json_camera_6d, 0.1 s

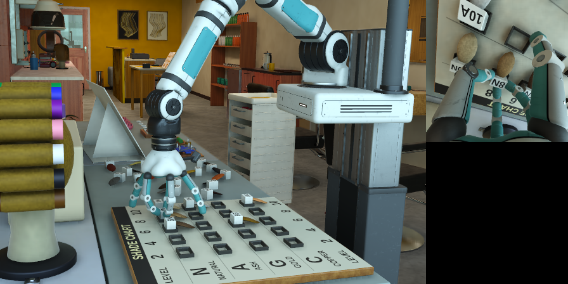R -119 162 1263, -2 98 18, -22 17 -96, 24, tips 0 -20 144, 89 -29 145, 13 18 145, -10 13 143, -89 -29 145. Base. Camera 433, 2 -98 -18
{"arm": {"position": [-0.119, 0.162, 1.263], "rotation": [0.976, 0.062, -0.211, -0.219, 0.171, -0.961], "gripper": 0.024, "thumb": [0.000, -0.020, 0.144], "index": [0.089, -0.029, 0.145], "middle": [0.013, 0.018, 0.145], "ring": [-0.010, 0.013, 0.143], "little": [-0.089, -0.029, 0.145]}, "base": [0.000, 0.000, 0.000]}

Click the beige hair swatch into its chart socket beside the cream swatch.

{"arm": {"position": [-0.118, 0.161, 1.263], "rotation": [0.974, 0.063, -0.215, -0.223, 0.172, -0.959], "gripper": 0.011, "thumb": [0.000, -0.021, 0.144], "index": [0.089, -0.029, 0.145], "middle": [0.013, 0.018, 0.145], "ring": [-0.010, 0.014, 0.143], "little": [-0.089, -0.029, 0.145]}, "base": [0.000, 0.000, 0.000]}
